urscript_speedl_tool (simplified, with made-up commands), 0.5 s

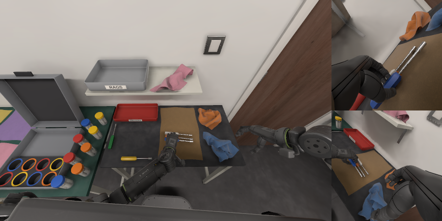R 318 464 210, -22 97 -9, -34 1 94, 64, tips 13 1 104, 18 78 105, 3 78 105, -10 78 102, -24 79 90. L 49 680 324, 2 89 45, -30 44 -85, 16, tips 13 -24 104, 17 -54 105, 3 -52 105, -10 -49 103, -23 -50 92. Base. Camera 708, 0 78 63, 100 0 0

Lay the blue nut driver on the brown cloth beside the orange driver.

right: speedl(in_tool([0.000, 0.000, 0.000, 0.00, 0.00, 0.00]), a=5)
right: rq_move(52)
right: set_thumb([0.000, 0.000, 0.000])
right: set_index([0.000, 0.000, 0.000])
right: set_middle([0.000, 0.000, 0.000])
right: set_ring([0.000, 0.000, 0.000])
right: set_little([0.000, 0.000, 0.000])
left: speedl(in_tool([0.000, 0.000, 0.000, 0.00, 0.00, 0.00]), a=5)
left: rq_move(175)
left: set_thumb([0.001, 0.027, 0.005])
left: set_index([0.000, -0.019, 0.003])
left: set_middle([0.000, -0.020, 0.003])
left: set_ring([0.000, -0.015, 0.001])
left: set_little([0.000, -0.014, 0.000])
set_base([0.000, 0.000, 0.000])
